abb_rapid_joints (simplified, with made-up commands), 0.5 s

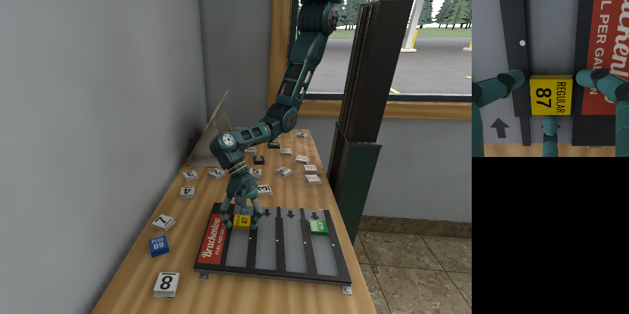R joints -49 21 72 44 -96 80, 293 375 36, 0 12 -99, 87 -49 -6, 68, tips 0 -43 153, 37 21 153, -36 21 152. Torso joints 812. Base. Camera 227 975 573, 12 -88 -47, -99 -13 -1
MoveAbsJ [-48.7,20.8,72.5,43.9,-96.0,80.1], v10, fine, tool0;
g_MoveTo 67.8;
Set_thumb [0.0,-42.6,152.8];
Set_index [36.8,21.2,152.9];
Set_middle [-35.9,20.7,152.0];
Set_torso [812.2];
Set_base [0.0,0.0,0.0];

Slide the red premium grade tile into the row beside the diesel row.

MoveAbsJ [-44.1,13.7,89.5,45.5,-101.7,85.6], v150, fine, tool0;
g_MoveTo 94.7;
Set_thumb [0.0,-57.6,151.9];
Set_index [49.4,28.6,152.0];
Set_middle [-49.8,28.3,152.2];
Set_base [-0.1,0.0,0.0];
